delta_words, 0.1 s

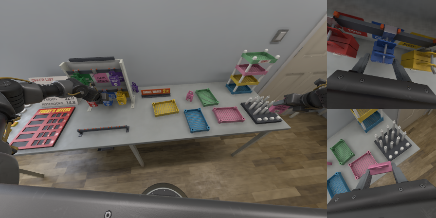R 633 424 394, 18 82 55, 95 1 -32, 53. L -437 580 591, -6 81 58, 99 0 11, 66. Base. Camera 693, 0 76 65, 100 0 0

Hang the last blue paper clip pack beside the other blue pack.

R near 1 close 2 L right 5 up 8 near 42 tipaway 0 B500500500
